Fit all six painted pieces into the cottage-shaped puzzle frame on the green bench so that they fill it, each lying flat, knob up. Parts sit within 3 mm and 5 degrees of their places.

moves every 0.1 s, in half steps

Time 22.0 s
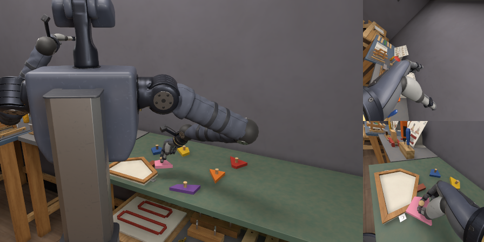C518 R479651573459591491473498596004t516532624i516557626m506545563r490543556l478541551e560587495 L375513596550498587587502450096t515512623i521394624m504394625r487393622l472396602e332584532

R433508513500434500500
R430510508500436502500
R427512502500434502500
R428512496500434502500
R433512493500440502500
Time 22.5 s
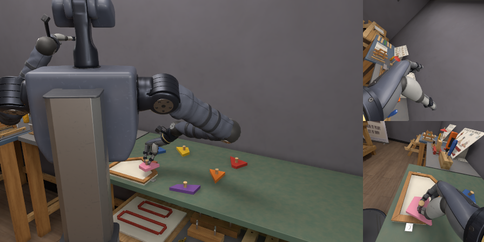C518 R461655572471591469423497564004t516532624i516557626m506545563r490543556l478541551e548594515 L375513596550499587587502450096t515512623i521394624m504394625r487393622l472396602e332584532

R441518491500450500500
R458522492502462500500
R472522493502474500500
R487514496500488500500
hold
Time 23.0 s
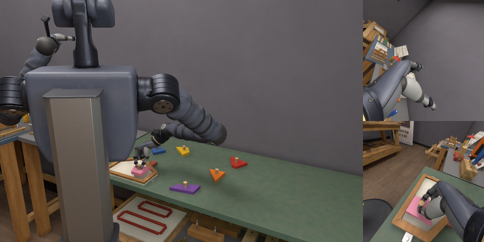C518 R453659571480591463409497542004t516532624i516557626m506545563r490543556l478541551e537600523 L375513596550498587587502450096t515512623i521394624m504394625r487393622l472396602e332584532

hold
hold
R498504502500498500500
R498508502
R498514502500498498500
R502518500
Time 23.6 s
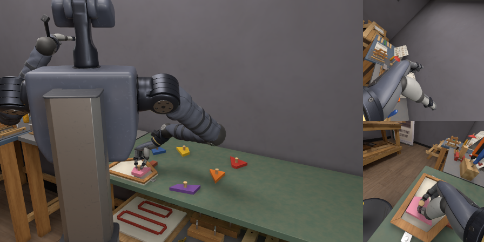C518 R453661571481591463409497541004t516532624i516557626m506545563r490543556l478541551e536601524 L375513596550498587587502450096t515512623i521394624m504394625r487393622l472396602e332584532

R508514490
R517508482
R517504484
R512502489
R505502495
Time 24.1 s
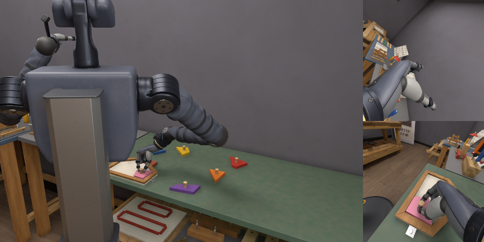C518 R456664568481591463409498540004t516532624i516557626m506545563r490543556l478541551e538601521 L375513596550498587587503450096t515512623i521394624m504394625r487393622l472396602e332584532

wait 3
Rt501509498i501491497
R500502500t500503499i500497499
Rt500499500i500501500
R500500500t500498500i500502500
Rt500497500i500503500
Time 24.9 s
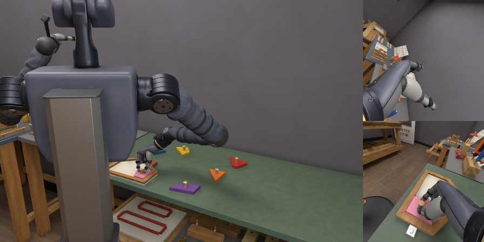C518 R456664568481591463409498540007t515530625i516559626m506545563r490543556l478541551e538601521 L375513596550498587587502450096t515512623i521394624m504394625r487393622l472396602e332584532

Rt500496500i499504500
Rt500489500i499514500m500499505r500498504l500499503
Rt500492500i499512499m500499504r500499503
Rt500496500m500499508r500498507l501498506
Rr500499504l501499503
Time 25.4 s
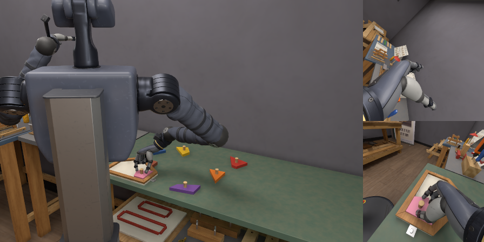C518 R456664568481591463409498540021t515521625i515572625m506543569r490541561l478540555e538601521 L375513596550498587587502450096t515512623i521394624m504394625r487393622l472396602e332584532

R502490500m500500506
R504470499500502500500m500500502r500500502l500500502
R513448502500512502500m500500502
R533436500500530500500i500499500m500500502r500500502
R553438498500548500500r500500502l501500502
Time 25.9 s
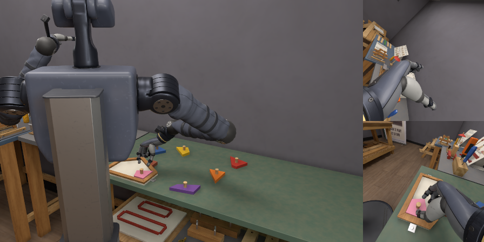C518 R461652568476591466416498554021t515522625i515572625m507543574r490541564l478539558e545596518 L375514597550498587587502450096t515512623i521394624m504394625r487393622l472396602e332584532

R569454499500564500500
R577472497500574500500
R577484497500574502500r500499501
R573492496500570502500e541460429
R568498495498568500500e527478430
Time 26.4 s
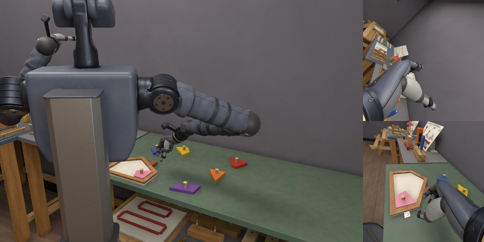C518 R480647568460591489466497594021t515522625i515572625m507543574r490540566l479539559e562581499 L375513596550498587587503450096t515512623i521394624m504394625r487393622l472396602e332584532

R567502497498568500500e518492433
R569502499500572500500
R575506498500576500500
R577506499500580500500
R579508499500582500500
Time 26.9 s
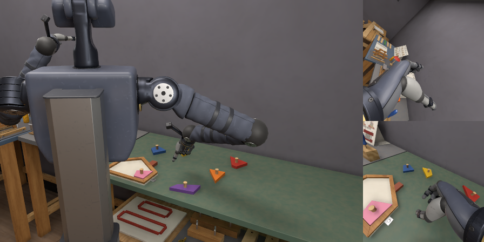C518 R499647569461590517533497594021t515522625i515572625m507543574r490540566l479539559e564583481 L375513596550498587587503450096t515512623i521394624m504394625r487393622l472396602e332584532

R579510499500580498500
R579512499500580498500
R577514499500582498500
R577516499498582498500e437580482
R575516500498580498500e437572502
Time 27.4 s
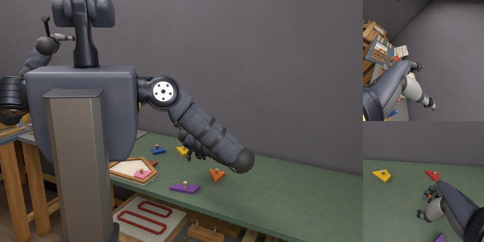C518 R521649570482590539588497548021t515522625i515572625m507543574r490540566l479539559e551602469 L375513596550498587587502450096t515512623i521394624m504394625r487393622l472396602e332584532

R573516500498580498500e436570517
R573520500498580500500e434566529
R571520500498580500500e437558541
R565524501498574500500e443548550
R555526501498564500500e451538550
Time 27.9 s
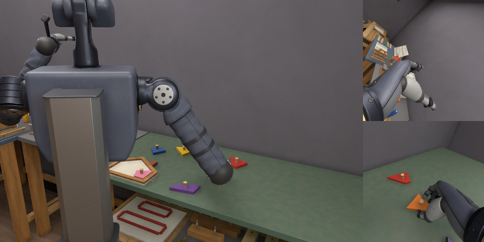C518 R541654570511590542598497481021t515522625i515572625m507543574r490540566l479539559e536617477 L375513596550498587587502450096t515512623i521394624m504394625r487393622l472396602e332584532

R543528500498550500500e461526542
R529528501498534500500
R514520499498518500500
R504508499498508500500
hold
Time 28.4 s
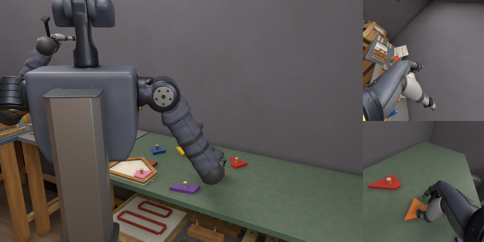C518 R547658570520591538591497459021t515522625i515572625m507543574r490540566l479539559e530621484 L375513596550498587587503450096t515512623i521394624m504394625r487393622l472396602e332584532

hold
R500512498t500503500i500498500
R500524498t500505500i500496500
R500528498t500505500i500496500
R500524500t500505500i500496500
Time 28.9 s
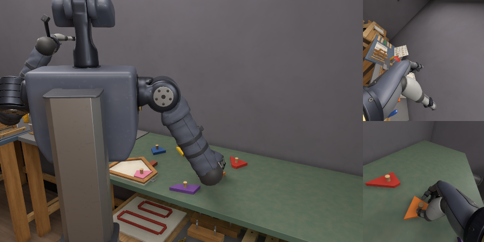C518 R547663570520591537591497459014t515527625i515569625m507543574r490540566l479539559e528622483 L375513596550498587587502450096t515512623i521394624m504394625r487393622l472396602e332584532

R500520500t500505500i500496500
R498514500t500505500i500496500
Rt499504500i500496500
R500502500t499505500i500496500
Rt500505500i501496500
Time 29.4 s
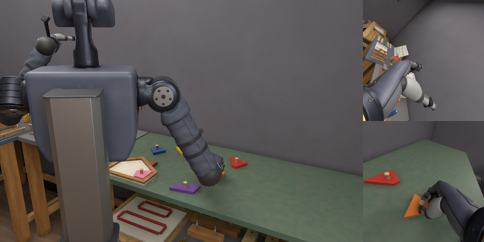C518 R547666570520591537591497459005t515533625i515563625m507543574r490540566l479539559e528622483 L375513596550498587587502450096t515512623i521394624m504394625r487393622l472396602e332584532

Rt500505500i500495500
Rt500501500i500499500
Rt500504498i500496498m500500499r500500499
Rt501509497i501492497m500500497r500500497l500500498
Rt501512496i502489497
R500496500m500500497r500500497l501500497
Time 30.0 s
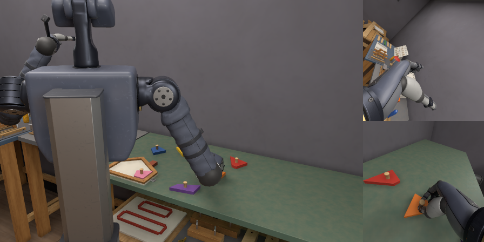C518 R547666570520591537591497459002t515536624i515561625m507543572r490540564l479539558e528622483 L375513596550498587587503450096t515512623i521394624m504394625r487393622l472396602e332584532

R496476501500496500500m500500497r500500497
R490456502500490500500m500500497l501501498
R478448502500474500500m500500497r500500497l500500498e531482484
R464448505500458500500e544474475
R453460507500444500500m500500497r500501497l500500498e547470468
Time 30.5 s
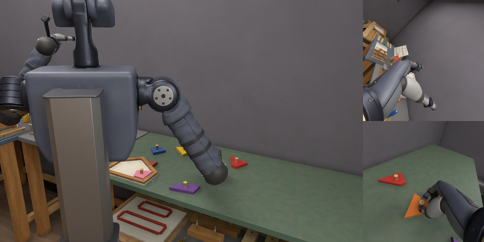C518 R542655571513591540597497477002t515536624i516561625m507544568r490540560l479540555e533619480 L375513596550498587587502450096t515512623i521394624m504394625r487393622l472396602e332584532

R447472508500436500500e546464466
R445482509500434500500m500500497r500501498l500501498e549460468
R443488511500434500500e550456474
R443494511500434500500t502511497m500501497r500501498l500501498e550452482
R443494511500434502500e551446490
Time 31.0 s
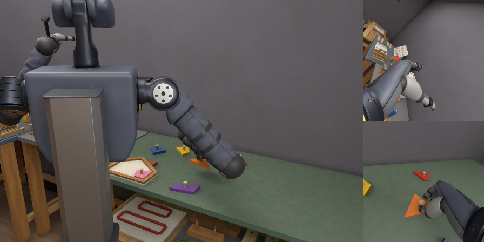C518 R526650574488591540593496536002t515536624i516561625m507544564r490541557l478541552e546608473 L375513596550498587587502450096t515512623i521394624m504394625r487393622l472396602e332584532

R443496513500432502500e549444501
R443498513500432502500i501490496r500502499l500501499e547444511
R443500513500434502500e543444522
R443502513500434502500e539444535
R442500515500432500500e535444546
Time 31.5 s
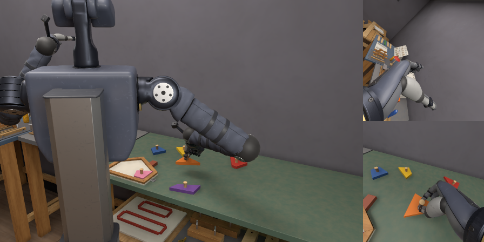C518 R510650576466591525554497584002t515536624i516561625m507545563r490543556l478542550e558594478 L375513596550498587587503450096t515512623i521394624m504394625r487393622l472396602e332584532

R442500517500432500500e527448556
R442500517500434502500
R444502517500434502500
R446502517500436502500
R448500516500438502500
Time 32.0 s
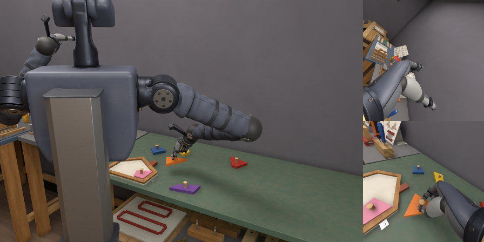C518 R493651579458591500495498600002t515536624i516561625m507545563r490543556l478542550e562583494 L375513596550498587587502450096t515512623i521394624m504394625r487393622l472396602e332584532

R448502516500440500500
R447502519502440500500
R442502517500438502500
R438502516500436502500
R434504515500434500500
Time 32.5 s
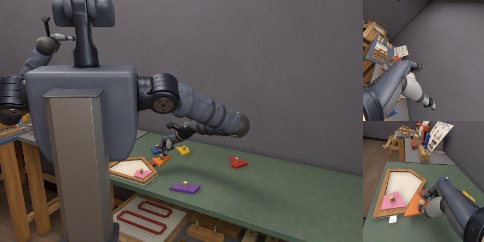C518 R478652582464591477442497581002t515536624i516561625m507545563r490543556l478542550e554588511 L375513596550498587587503450096t515512623i521394624m504394625r487393622l472396602e332584532

R434504515502432500500
R435506513500432500500
R435508513500434500500
R439510512500438500500
R445514511502444500500
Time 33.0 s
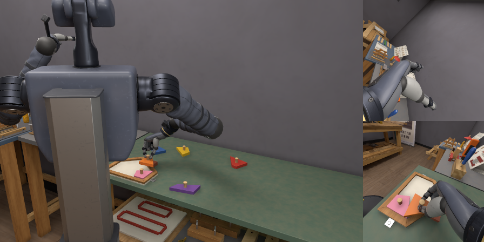C518 R462654585484590461405497532002t515536624i516561625m507545563r490543556l478542550e531597532 L375513596550499587587502450096t515512623i521394624m504394625r487393622l472396602e332584532

R457514508502456500500
R470516504500468500500
R484514501500482500500
R494506501
hold
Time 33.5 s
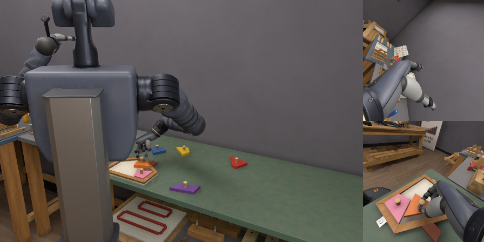C518 R455658587494591458400497507002t515536624i516561625m507545563r490543556l478542550e517597541 L375513596550498587587502450096t515512623i521394624m504394625r487393622l472396602e332584532

hold
hold
R500506498500498498500
R502510498502494498500
R502514500
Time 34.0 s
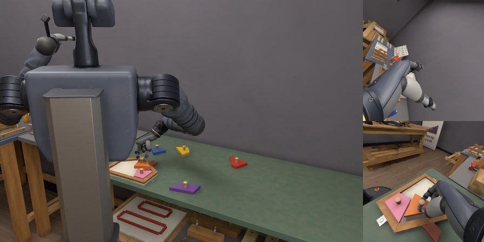C518 R455659586496591458400497505002t515536624i516561625m507545563r490543556l478542550e516597541 L375513596550498587587502450096t515512623i521394624m504394625r487393622l472396602e332584532

R500518500
R500518500
R502516500e496498503
R509510494t500510496e510498498
R516506489
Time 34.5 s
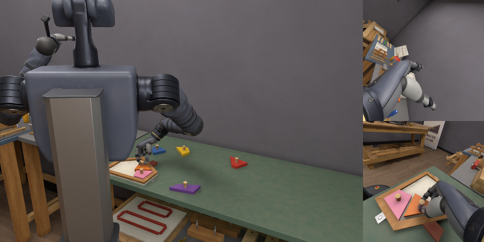C518 R456663586496591459400498505002t515536624i516561625m507545563r490543556l478542550e515598541 L375513596550498587587502450096t515512623i521394624m504394625r487393622l472396602e332584532

R516502489
R513502491
hold
hold
hold
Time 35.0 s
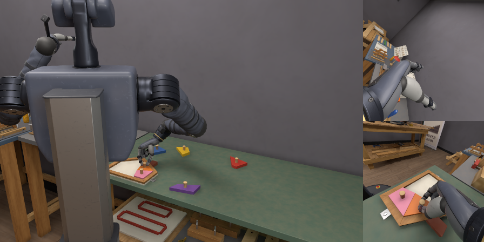C518 R458664584496591459400497505002t515536624i516561625m507545563r490543556l478542550e518598539 L375513596550498587587502450096t515512623i521394624m504394625r487393622l472396602e332584532

hold
Rt500508498i501492498
R500502500t500503499i500497499
Rt500499500i500501500
R500500500t500498500i500502500
Rt500497500i500503500
Rt500496500i500504500
Rt500489500i500509500m500501503r500498504l501498504
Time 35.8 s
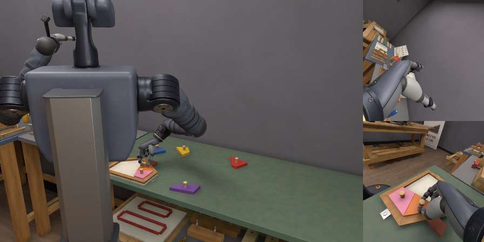C518 R459664584496591459400498505007t515533624i515565625m507545563r490543556l478542550e518598539 L375513596550498587587502450096t515512623i521394624m504394625r487393622l472396602e332584532

Rt500490500i500506500m500499506l500499503
Rt500492500i500504500m499500507r500498507l501498506
Rm499500506r500500504l500499502
R502492500m500500505r500500502l501498503
R504472499500502500500m500500502r500500502l501499503
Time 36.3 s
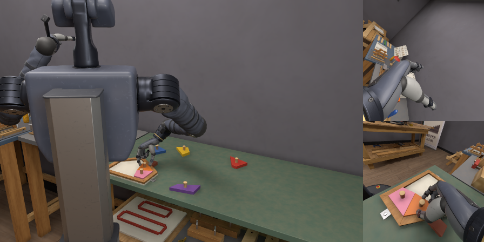C518 R459663584496591459400498505020t515522624i515571625m506544571r490541562l478539556e518598539 L375513596550498587587502450096t515512623i521394624m504394625r487393622l472396602e332584532

R515450501500506500500i499500500m500500502
R538438505502514500500m500500502
R565436510502524500500r500500502
R598450513504536499500l500501501
R621466515506544499500e594466441
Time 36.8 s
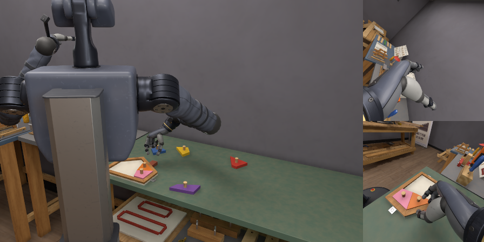C518 R472649587489592462403498523021t515522624i515572625m506544574r490541565l479539559e535592533 L375513596550498587587502450096t515512623i521394624m504394625r487393622l472396602e332584532

R629482515506548499500r500499501e587466436
R630494517506550497500e573468435
R630500517506550497500e561472439
R630502519506550497500e552470443
R632506517505548495500
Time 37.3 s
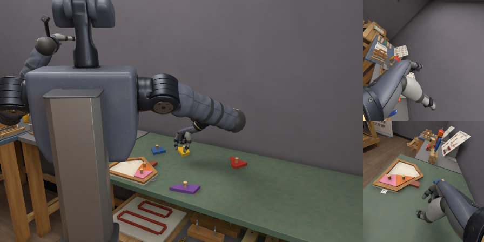C518 R507647592477594475423498564021t515522624i515572625m506544574r490540566l479539560e554584516 L375513596550498587587503450096t515512623i521394624m504394625r487393622l472396602e332584532

R632508517505548493500
R630510517505550493500
R628512518505550493500
R628512518503550493500
R628514518503550493500
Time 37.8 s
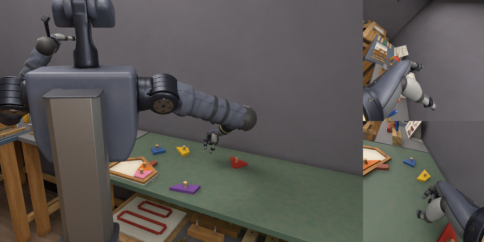C518 R542650597474596490460498591021t515522624i515572625m506544574r490540566l479539560e561579506 L375513596550498587587503450096t515512623i521394624m504394625r487393622l472396602e332584532

R628516518503548493500e504494497
R622520517503546493500e497498507
R609522515500542492500
R588526513501536494500
R561528510501526496500
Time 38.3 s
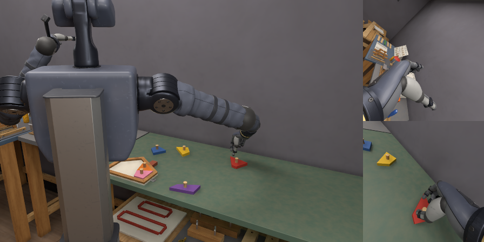C518 R573655601478597502499498600021t515522624i515572625m506544574r490540566l479539560e559580508 L375513596550498587587503450096t515512623i521394624m504394625r487393622l472396602e332584532

R536526505499514496500
R515514503
R502504502500502498500
hold
hold
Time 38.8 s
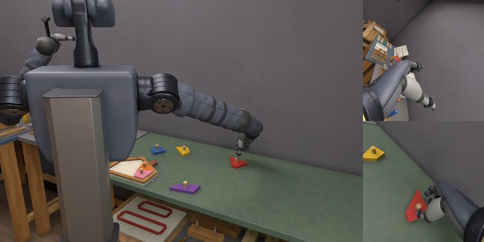C518 R578658602479598503506498600021t515522624i515572625m506544574r490540566l479539560e557582511 L375513596550498587587503450096t515512623i521394624m504394625r487393622l472396602e332584532

R500510500t500504500i500496500
R500522500
R498526500
R498526500t500503500i500496500
R500520500t500503500i500496500
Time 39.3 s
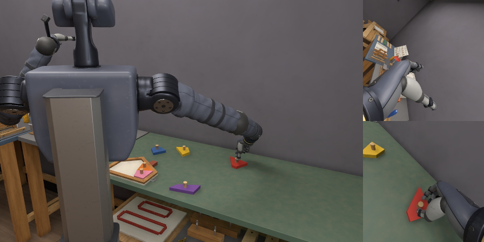C518 R578663602479598503506499600015t515526624i515568625m506544574r490540566l479539560e554586513 L375513596550498587587502450096t515512623i521394624m504394625r487393622l472396602e332584532

R500514500t500503500i500496500
R500506500t500503500i500496500
Rt500503500i500496500
Rt500503500i501496500
Rt500503500i501496500
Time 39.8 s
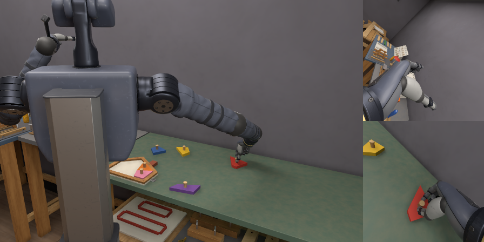C518 R578665602479598503506498600008t515530624i515562625m506544574r490540566l479539560e553587514 L375513596550498587587503450096t515512623i521394624m504394625r487393622l472396602e332584532

Rt500503500i501496500
Rt500504500i500496500
Rt500501499i500498499
Rt500505498i500494498m500499498r500500498l500500499
R500496500t501510497i502490496m500500497r500500497l500500497
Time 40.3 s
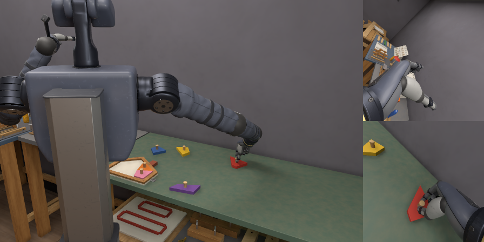C518 R578665602479598503506499600004t515532624i516559625m506544573r490540565l479539559e553587514 L375513596550498587587503450096t515512623i521394624m504394625r487393622l472396602e332584532

R496478503t501511497
R491456504500502500500m500500497r500500497l501500497
R470438512500508500500i501491497m500500497r500500497l501501498
R445436521500514500500m500500497l501501498
R426450527500520500500m500500497r500500497l500500498
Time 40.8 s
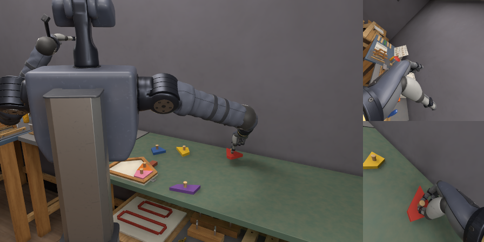C518 R570653606480598504514499599003t515533624i516558625m507544569r491540561l479540555e560578508 L375513596550498587587503450096t515512623i521394624m504394625r487393622l472396602e332584532

R414466531500524502500
R408478530500524502500m500500497r499500497l500500498
R405486527500524502500
R403492525500526502500
R392496523500530500500m500500497r500501499l500501498e479522531
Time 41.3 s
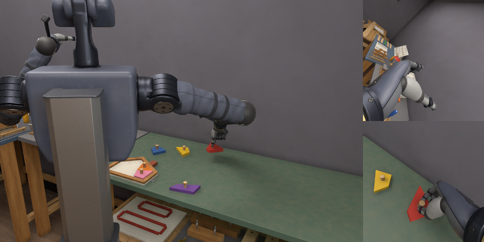C518 R544648613481598509536499593003t515533624i516558625m507544566r490540558l479540553e560575511 L375513596550498587587503450096t515512623i521394624m504394625r487393622l472396602e332584532

R380496521500532500500
R373498519500534500500
R370502513500534500500m500501499r500501499l500501499
R368504503500534500500
R369506497500534500500e427552555
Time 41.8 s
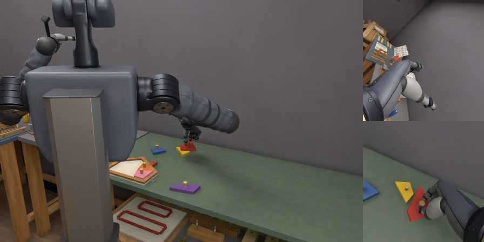C518 R509649617484598514563499578004t515533624i516558625m507545563r490541557l478542551e548587522 L375513596550498587587502450096t515512623i521394624m504394625r487393622l472396602e332584532

R368506491500534500500r500502499e417548555
R369508487500532500500e406548553
R369510479500532498500e399546548
R371510474500532498500e392542543
R372510470500530500500e387538536
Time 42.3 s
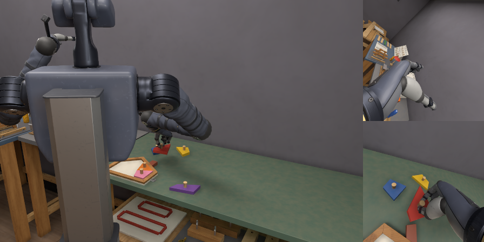C518 R474651612490598519583498556004t515533624i516558625m507545563r490543556l478542551e523600535 L375513596550498587587502450096t515512623i521394624m504394625r487393622l472396602e332584532

R373512464498530500500e381534527
R376514459498530500500e377528518
R377516455500530500500e374522510
R387518455500526498500e382516501
R402520458500522498500e395510494
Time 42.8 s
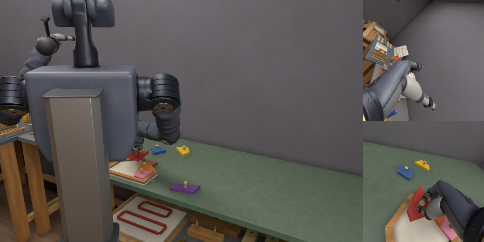C518 R442655601495598520595498532004t515533624i516558625m507545563r490543556l478542551e491607539 L375513596550498587587502450096t515512623i521394624m504394625r487393622l472396602e332584532

R428522467500518500500e419506491
R453524477500512500500
R475516489500506500500
R491506496
hold
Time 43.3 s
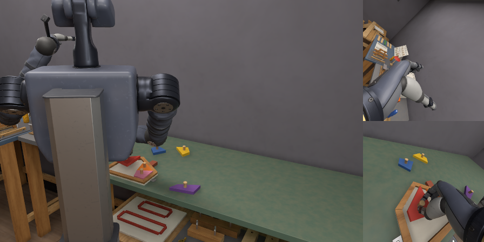C518 R433659597497598521597498524004t515533624i516558625m507545563r490543556l478542551e477608538 L375513596550498587587502450096t515512623i521394624m504394625r487393622l472396602e332584532

hold
R500504500498500498500
R500510498495500497500e491492508
R498516498497500496500e494490509
R498518502e495492507
R500514510e493490507
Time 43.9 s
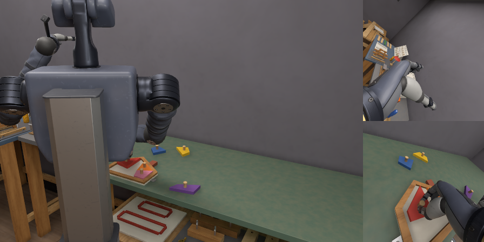C518 R433662597499598519597496524004t515533624i516558625m507545563r490543556l478542551e476606539 L375513596550498587587502450096t515512623i521394624m504394625r487393622l472396602e332584532

R502506520e492486512
R502502520e492484514
R501504514e496488511
hold
hold
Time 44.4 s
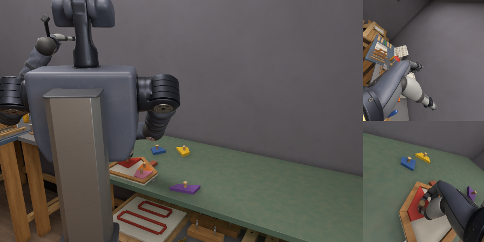C518 R433664601499598519597496524004t515533624i516558625m507545563r490543556l478542551e474603541 L375513596550498587587502450096t515512623i521394624m504394625r487393622l472396602e332584532

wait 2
Rt501507498i501493498
R500502500t500502499i500498499e501492506
Rt500499500i500501500e502490510
R502500500t500498500i500502500
Rt500497500i500503500
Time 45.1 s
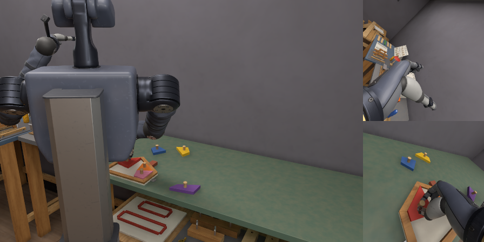C518 R433664601499598519597496524006t515532624i516560625m507545563r490543556l478542551e475602543 L375513596550498587587502450096t515512623i521394624m504394625r487393622l472396602e332584532

Rt500496500i500504500
Rt500491500i499510500m500498503r500498504l500498504
Ri499509500m500499503r500499504l500499503
Ri499507500m500499507r500498507l501498506
Rm500500506l500499502
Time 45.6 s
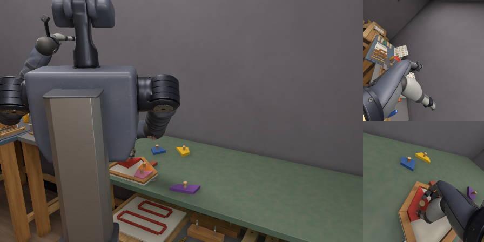C518 R433664601499598519597496524020t515523624i515570625m507544566r490541560l478540554e475602543 L375513596550498587587502450096t515512623i521394624m504394625r487393622l472396602e332584532

R500496500t500499501m499500506r500500504l500500502
R502476500500498500500m499500505r500500502l500500502
R508456500500494500500r500500502
R529442502504478501500m500500502e571486519
R553442500507460503500r500500502l500500502
